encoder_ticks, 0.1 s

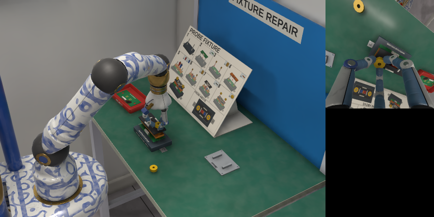R joints 35 34 67 109 -35 61 -52, 460 116 101, -1 1 -100, -14 99 1, 20, tips 0 -18 146, 15 9 146, -17 9 146. Torso joints 499. Base. Camera -8 -1093 1131, 30 75 -60, 93 -37 0
2451,2431,2811,3291,1652,2747,1457,20,0,-18,146,15,9,146,-17,9,146,499,0,0,2048

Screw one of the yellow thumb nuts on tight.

2448,2434,2807,3294,1648,2742,1459,6,0,-3,139,-5,-1,136,4,-3,134,499,0,0,2048
